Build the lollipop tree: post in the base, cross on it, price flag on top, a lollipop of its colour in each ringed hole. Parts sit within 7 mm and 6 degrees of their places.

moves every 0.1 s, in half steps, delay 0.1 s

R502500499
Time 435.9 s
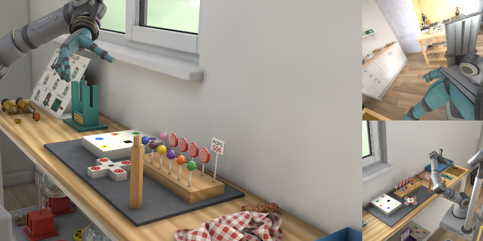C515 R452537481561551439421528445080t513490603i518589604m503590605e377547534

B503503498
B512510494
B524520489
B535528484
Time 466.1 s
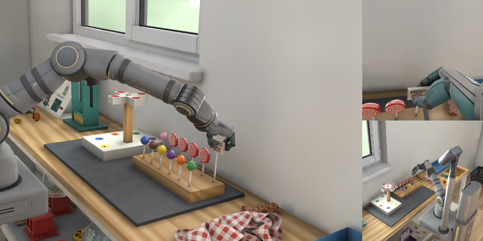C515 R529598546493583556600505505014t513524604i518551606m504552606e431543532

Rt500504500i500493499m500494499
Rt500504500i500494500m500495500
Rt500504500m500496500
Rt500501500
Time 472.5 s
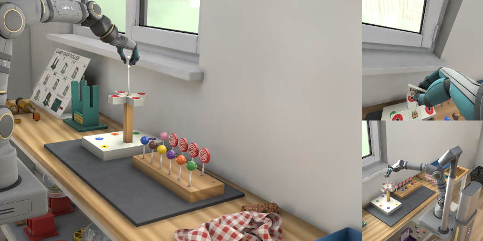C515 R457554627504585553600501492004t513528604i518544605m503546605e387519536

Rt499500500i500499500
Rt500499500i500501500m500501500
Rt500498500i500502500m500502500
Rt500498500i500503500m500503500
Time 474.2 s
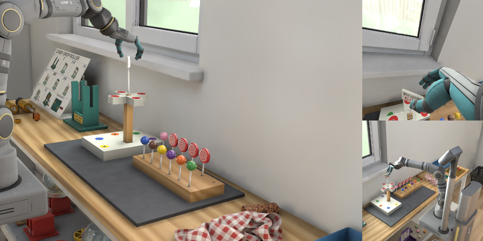C515 R457547623504586551600500493040t512513605i518566606m503566605e387519534

R546498397473486495500
R556518384468482492500
R560532383463480492500
R562542387461478491500
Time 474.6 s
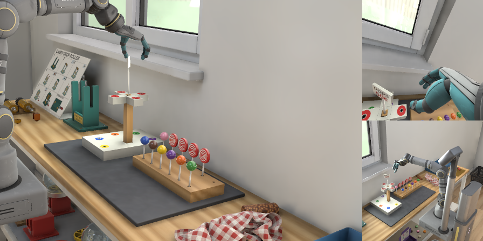C515 R464547607503592539600496501040t512513605i518566606m503566605e386518528

R564550392458478489500
R561554398456476490500
R561558402456478490500
R560560406456478490500
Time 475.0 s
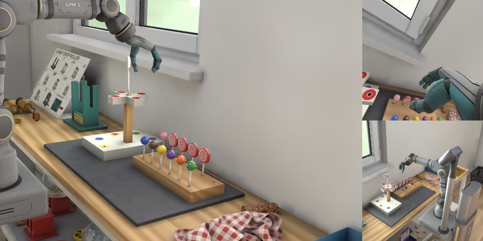C515 R474555589505598518599493515040t512513605i518566606m503566605e386517524

R560562411458478489500
R560564411458476489500
R560566413458476489500
R561570415458476489500
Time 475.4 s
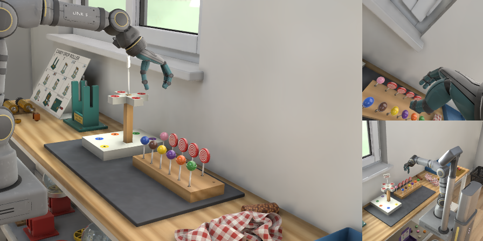C515 R483565574510599495595492529040t512513605i518566606m503566605e388518525

R561574415456478490500
R561578415456478490500
R563584414458478489500
R563590416458478489500e538514540
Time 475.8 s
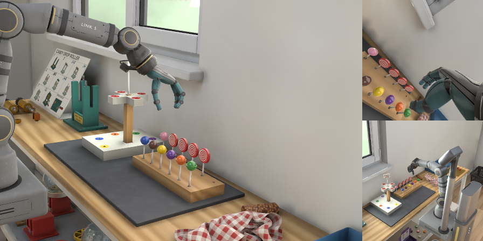C515 R493576559517595474590496543040t512513605i518566606m503566605e391518528

R564594418462478490500e545518543
R561598421464480489500e551522543
R554592430469484492500
R540584445476488494500
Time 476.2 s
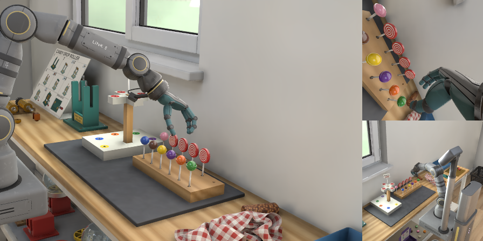C515 R504591546526586457585501553040t512513605i518566606m503566605e398521534

R525562463483492495500
R514536480
hold
hold
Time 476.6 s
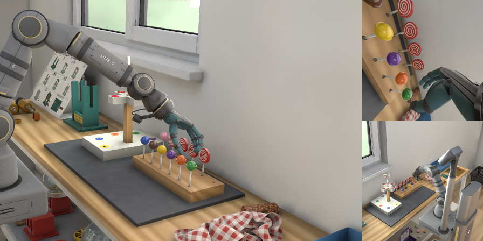C515 R508600540530582451582504557040t512513605i518566606m503566605e404524538

hold
hold
R500500500
hold
hold
R501500502
hold
hold
R500500500
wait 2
R505514496499498503500
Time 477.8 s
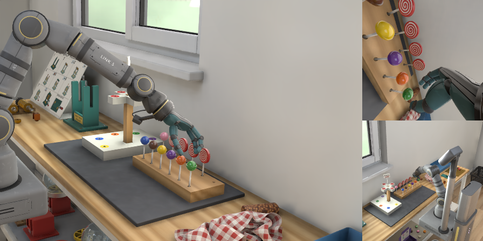C515 R508601540530581450582504557040t512513605i518566606m503566605e405524539

R510526492
R513536489
R511538488499500503500
R509536488
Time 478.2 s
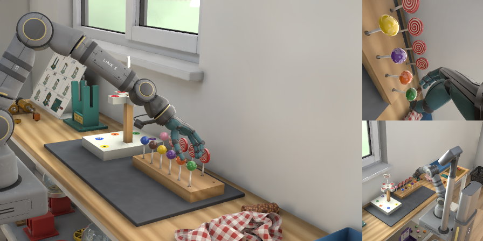C515 R509605539530581450582505557040t512513605i518566606m503566605e407526539

R507532489
R506522492
hold
hold
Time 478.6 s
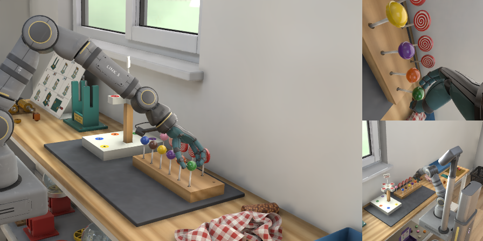C515 R510610537529581450582506557040t512513605i518566606m503566605e410527540

Rt501504500i500497500m500497500
Rt501506500i500495500m500495500
Ri500494500
Rt500505500i500494500m500495500
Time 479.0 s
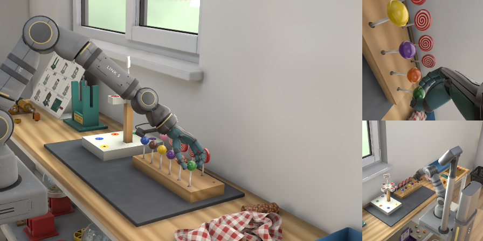C515 R510610537529581450582506557033t513517605i518563606m503563605e410528540

Rt500504500i500494500m500495500
Rt500504500i500494500m500495500
Rt500499500i500494500m500495500
Ri500494500m500495500
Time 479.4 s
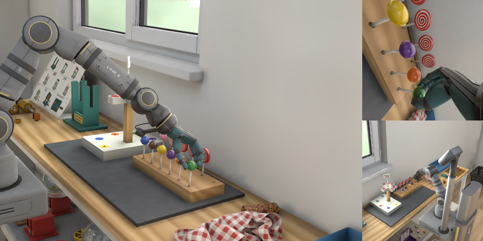C515 R510610537529581450582506557024t513520605i518556606m503557605e410528540

Ri500499499m500495500
Rm500495500
Rm500495500
Rt500505499i500498500m500500499
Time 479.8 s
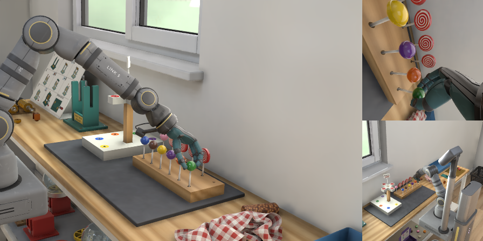C515 R510610537529581450582506557023t513517605i518554605m503552606e410528540

Rt500509498i500495499m500500499
hold
R502496499t500506499m500498499
R502478499i499497499
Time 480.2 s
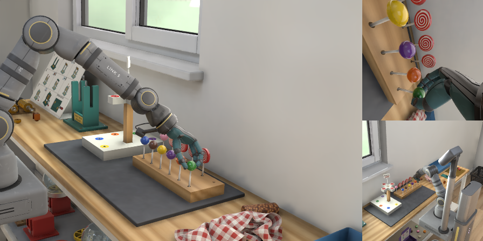C515 R510610537529581450582506557021t513519604i518554605m503553605e410528540

R503454501
R501428504500498500500
R498406507
R488386515500496500500
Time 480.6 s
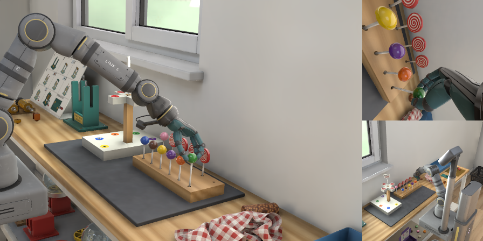C515 R511603537529581450582506557022t513519604i517554605m503553605e408526538

R475372524500494500500
R456370537502494499500
R440374547502494499500
R427386556502494499500
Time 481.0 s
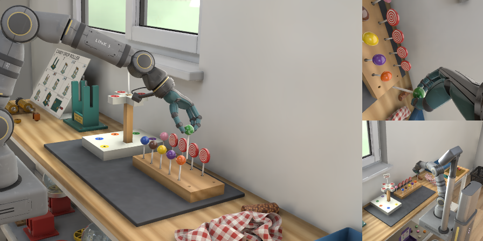C515 R506583542531581451580505560022t513519604i517554605m503553605e400521532

R417396564500494500500t501507499i500496499
R410406570500492500500i500495499m500497499
R403414575500492500500
R401422580500492500500t500507499
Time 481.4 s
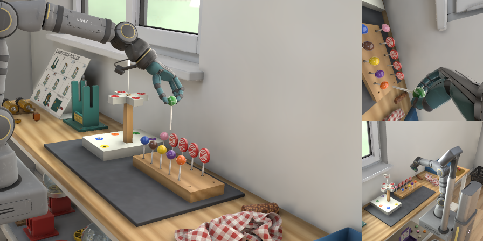C515 R493566552534582453577505563021t513519604i518553605m503552605e389517524

R398428583502492499500
R395436586502492499500
R394442589502492499500
R392450591500492500500
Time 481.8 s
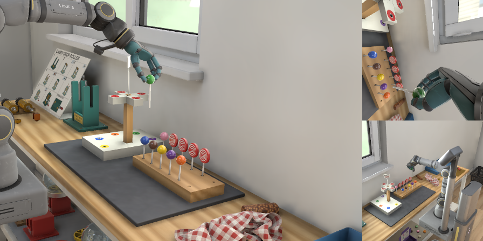C515 R476555566536582455574504567021t513519605i518553605m503552605e382517518

R394454595500490500500
R394460597500490500500t500507499i500497499m501498500
R393466600502490499500t500506499m501499500
R396472603502492499500
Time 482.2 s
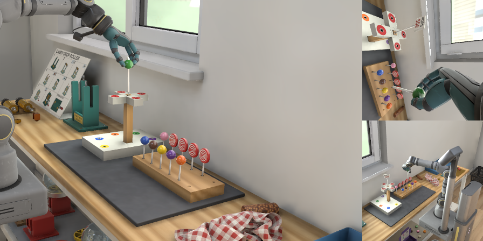C515 R459548581539581457571503570021t513519605i518553605m503552605e380517517

R397476605502492499500m500498499
R400482608500492500500
R402490613499490498500
R408498618500490500500
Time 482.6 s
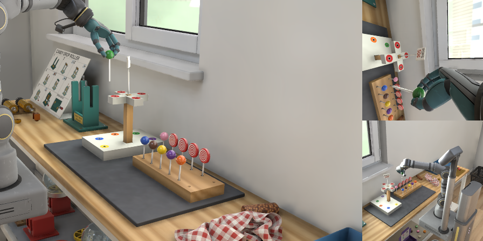C515 R443544598542581459568502574021t513519605i518553605m504552605e381517522

R414506622502490499500
R425518624502492499500
R437528628502492499500
R459544629502492499500
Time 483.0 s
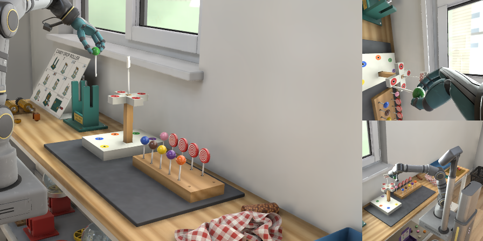C515 R429545618544581462564502577021t513519605i518553605m504552605e384519535

R482560628502492499500t500507499i500496499
R513576619502492499500
R539588605502492499500
R564596585501492497500
